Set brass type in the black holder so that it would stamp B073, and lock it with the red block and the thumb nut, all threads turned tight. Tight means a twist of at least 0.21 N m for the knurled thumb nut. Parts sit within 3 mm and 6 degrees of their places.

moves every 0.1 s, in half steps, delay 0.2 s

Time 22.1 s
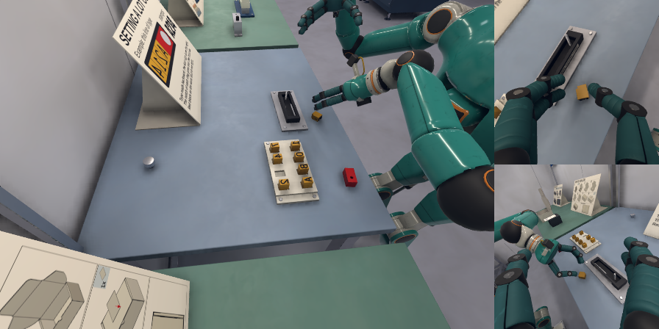C551 R555567429468524408410523537126t500425646i512574647m488574647e610616501 L555610399446571546581527552032t500525646i512476647m488476647e582576297

L504532499
L502528500
L500520500
L500514500
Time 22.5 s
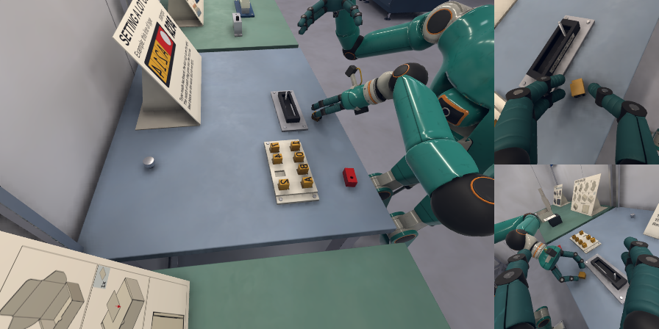C551 R555567429468524408410524537126t500425646i512574647m488574647e610616501 L556617399446570546581528552032t500525646i512476647m488476647e582580297

L500508500
hold
hold
hold
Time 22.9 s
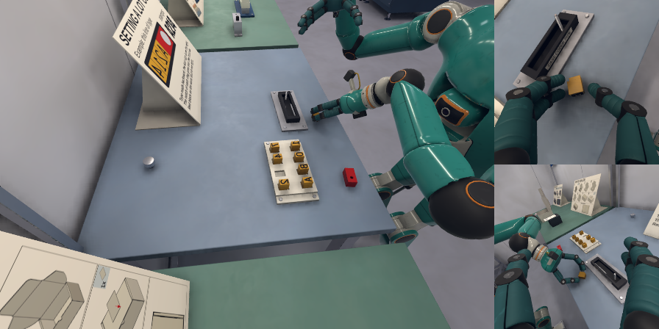C551 R555567429468524408410524537126t500425646i512574647m488574647e610616501 L556619399446570546581528552032t500525646i512476647m488476647e583583297

hold
L498500500
hold
L498500500t500501499
hold
hold
Lt500492500m500509500
Lm500511500
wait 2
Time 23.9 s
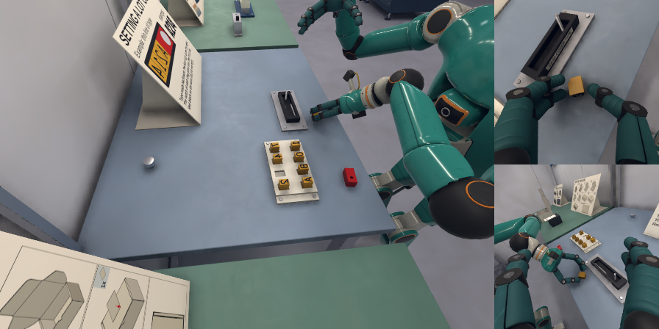C551 R555567429468524408410524537126t500425646i512574647m488574647e610616501 L556619399446570546581528552027t500522645i512476647m488480647e583583297

Lt500497500m500506499
Lt500496500m500508498
Lt500495500m500511497
Lt500494500m500512497
Lt500493499m500513496
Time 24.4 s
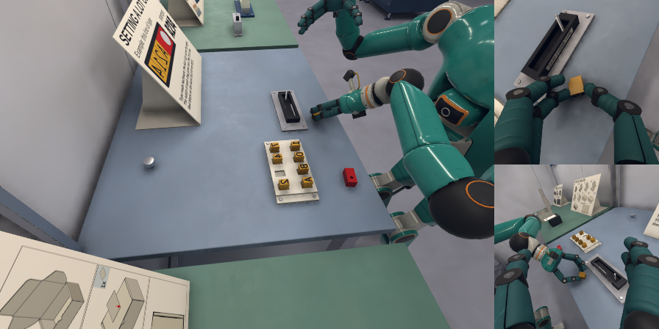C551 R555567429468524408410523537126t500425646i512574647m488574647e610616501 L556619399446570546581528552021t500519646i512476647m488485647e583583297

L500502500t500492497m500514494
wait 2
L500492500
L500480500
L500464500
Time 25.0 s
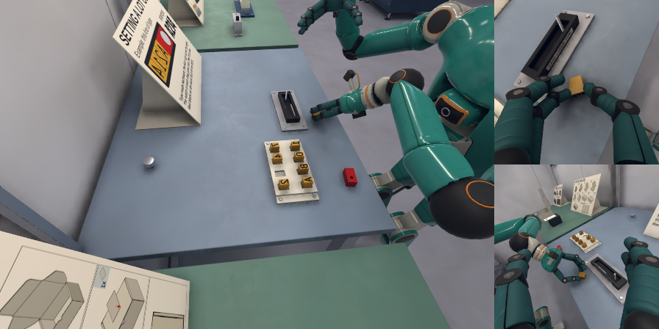C551 R555567429468524408410524537126t500425646i512574647m488574647e610616501 L556619399446570546581528552020t500518646i512476647m488486647e583583297

L502456500
L500460500
L500472500
L500486500
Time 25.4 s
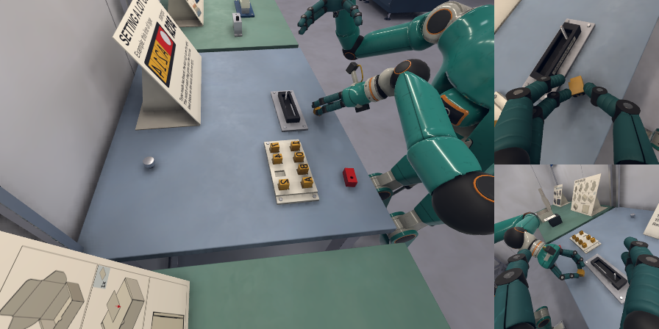C551 R555567429468524408410524537126t500425646i512574647m488574647e610616501 L556613399446570546581528552020t500518646i512476647m488486647e582578297

hold
hold
L500500500503494495500
L498500500506486490500
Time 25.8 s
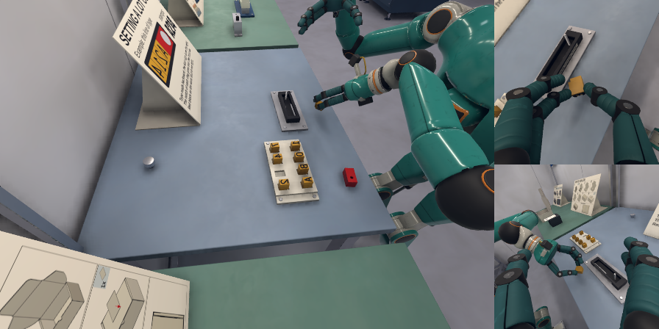C551 R555567429468524408410524537126t500425646i512574647m488574647e610616501 L556609399446570546581528552020t500518646i512476647m488486647e582576298

L498500500509478485500e495496512
L498500499510474481500
L500498500509472479500
L500498500509472479500
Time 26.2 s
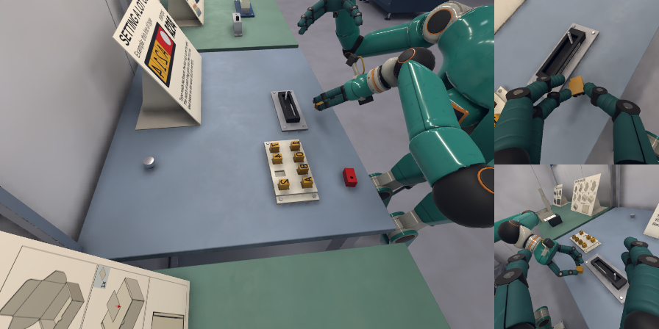C551 R555567429468524408410524537126t500425646i512574647m488574647e610616501 L556609399446572543577521561020t500518646i512476647m488486647e581576299

L498498500512470481500
L498500500512470481500
L498500499509472479500
L498500499509472479500
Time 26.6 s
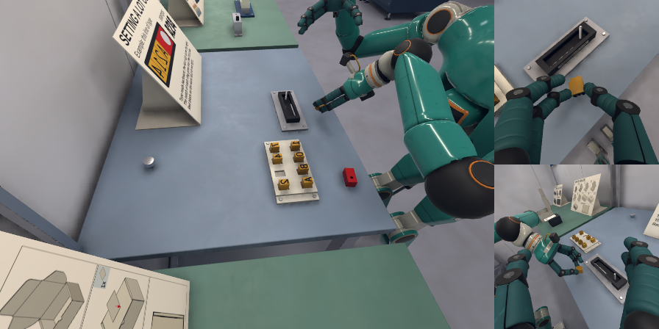C551 R555567429468524408410523537126t500425646i512574647m488574647e610616502 L556609398449577538563504577020t500518646i512476647m488486647e580577303

L498498500511470479500
L498500500511472479500
L498500499512472481500
L498500499510470481500
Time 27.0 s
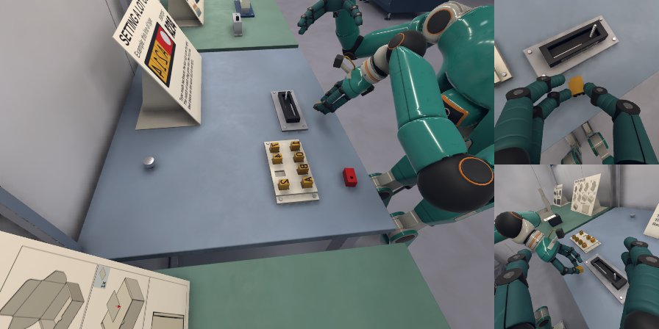C551 R555567429468524408410523537126t500425646i512574647m488574647e610616502 L555609398454583533544489589020t500518646i512476647m488486647e579578306

L498500499509470479500
L498498500511472479500
L500498500512472481500
L498498499512472481500
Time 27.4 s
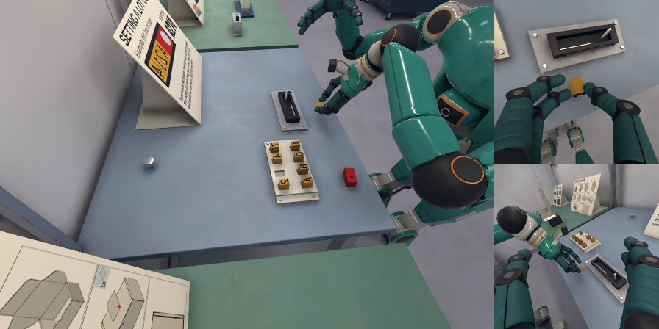C551 R555567429468524408410524537126t500425646i512574647m488574647e610616502 L555609398460587530521476595020t500518646i512476647m488486647e579580308

L498500499509472479500
L498500499509472479500
L498500500512470481500
L498500499512470481500
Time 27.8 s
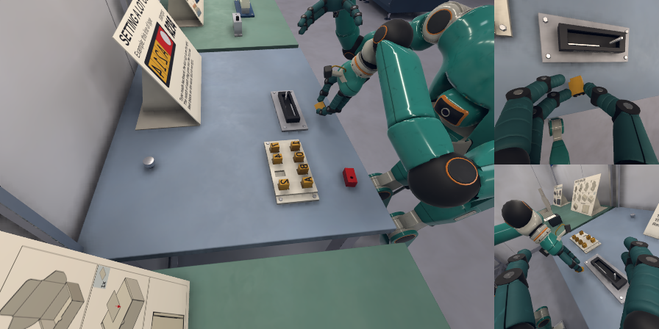C551 R555567429468524408410524537126t500425646i512574647m488574647e610616502 L554609398468590529495468594020t500518646i512476647m488486647e579581310

L498498499509472479500
L498500499509472479500
L498500499512472481500
L498500499512472481500
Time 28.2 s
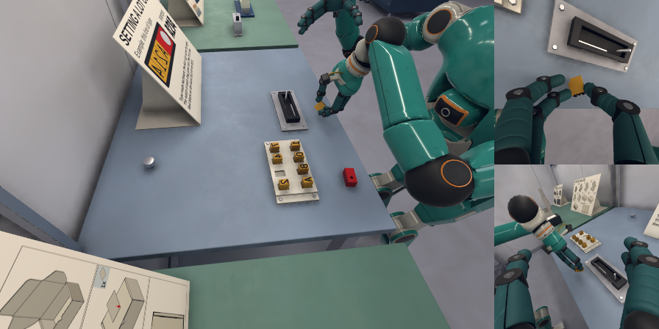C551 R555567429468524408410524537126t500425646i512574647m488574647e610616502 L554609397474592530472463589020t500518646i512476647m488486647e579583311

L498500499511472479500
L498500499511470479500
L498500499509470479500
L498500499509472479500
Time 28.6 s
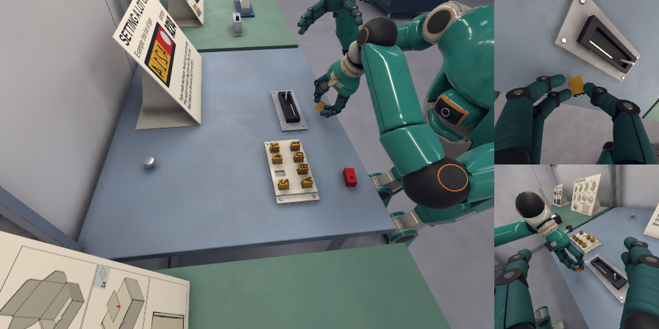C551 R555567429468524408410524537126t500425646i512574647m488574647e610616502 L554609397483593533445463575020t500518646i512476647m488486647e579586311

L500500498512472481500
L497500497512470481500
L497500497509470479500e506520500
L498500499511472479500
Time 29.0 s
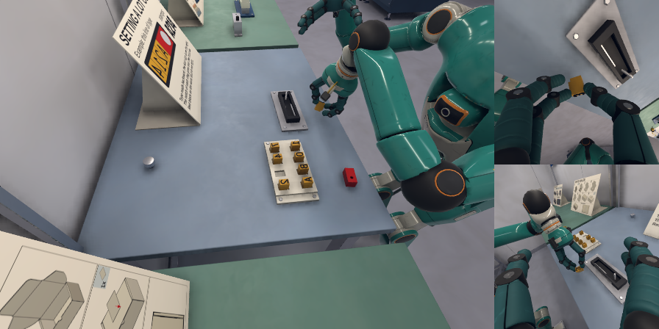C551 R555567429468524408410524537126t500425646i512574647m488574647e610616502 L554609397490592538425468558020t500518646i512476647m488486647e580589311

L498500500512472481500
L500500498510472481500
L500500498508478483500
L498500499505484488500
